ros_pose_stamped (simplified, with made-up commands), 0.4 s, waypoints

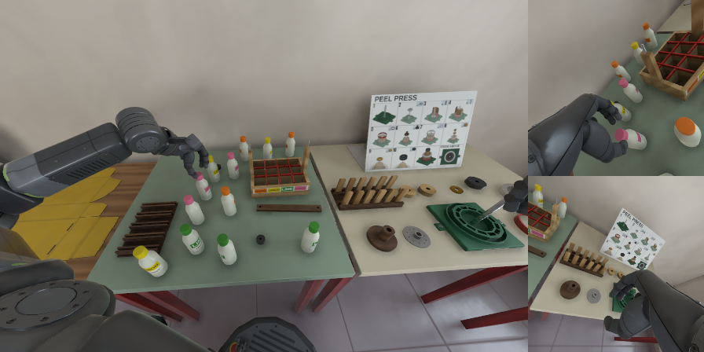R 382 -298 272, 0 0 -100, 100 9 0, 36, tips 15 21 124, 24 72 125, 6 73 125, -10 40 66, -21 39 59. L 420 382 143, 1 0 -100, -99 -13 -1, 36, tips 15 -21 124, 24 -72 125, 7 -72 126, -10 -40 66, -21 -39 59. Base. Camera 99 30 514, 67 27 -69, 35 -94 -2
right_pose: {position: {x: 0.3816, y: -0.2977, z: 0.2719}, orientation: {x: 0.673, y: 0.740, z: 0.002, w: 0.001}}
right_gripper: {position: 0.0361}
right_thumb: {thumb_x: 0.0151, thumb_y: 0.0212, thumb_z: 0.1240}
right_index: {index_x: 0.0237, index_y: 0.0720, index_z: 0.1251}
right_middle: {middle_x: 0.0060, middle_y: 0.0726, middle_z: 0.1254}
right_ring: {ring_x: -0.0097, ring_y: 0.0404, ring_z: 0.0659}
right_little: {little_x: -0.0212, little_y: 0.0389, little_z: 0.0595}
left_pose: {position: {x: 0.4197, y: 0.3823, z: 0.1433}, orientation: {x: -0.751, y: 0.660, z: -0.002, w: 0.002}}
left_gripper: {position: 0.0359}
left_thumb: {thumb_x: 0.0147, thumb_y: -0.0211, thumb_z: 0.1243}
left_index: {index_x: 0.0239, index_y: -0.0719, index_z: 0.1254}
left_middle: {middle_x: 0.0067, middle_y: -0.0722, middle_z: 0.1257}
left_ring: {ring_x: -0.0097, ring_y: -0.0403, ring_z: 0.0661}
left_little: {little_x: -0.0213, little_y: -0.0392, little_z: 0.0592}
base: {forward: 0.0000, left: 0.0000, turn_left: 0.000}

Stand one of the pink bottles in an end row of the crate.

right_pose: {position: {x: 0.3824, y: -0.2983, z: 0.2714}, orientation: {x: 0.673, y: 0.740, z: 0.002, w: 0.001}}
right_thumb: {thumb_x: 0.0152, thumb_y: 0.0211, thumb_z: 0.1240}
right_index: {index_x: 0.0237, index_y: 0.0712, index_z: 0.1248}
right_middle: {middle_x: 0.0061, middle_y: 0.0730, middle_z: 0.1254}
right_ring: {ring_x: -0.0098, ring_y: 0.0407, ring_z: 0.0659}
right_little: {little_x: -0.0206, little_y: 0.0391, little_z: 0.0591}
left_pose: {position: {x: 0.4185, y: 0.3959, z: 0.1400}, orientation: {x: -0.765, y: 0.644, z: -0.003, w: 0.002}}
left_gripper: {position: 0.0353}
left_thumb: {thumb_x: 0.0149, thumb_y: -0.0209, thumb_z: 0.1243}
left_index: {index_x: 0.0232, index_y: -0.0720, index_z: 0.1253}
left_middle: {middle_x: 0.0067, middle_y: -0.0715, middle_z: 0.1257}
left_ring: {ring_x: -0.0097, ring_y: -0.0410, ring_z: 0.0653}
left_little: {little_x: -0.0208, little_y: -0.0383, little_z: 0.0585}
base: {forward: 0.0001, left: 0.0002, turn_left: 0.000}
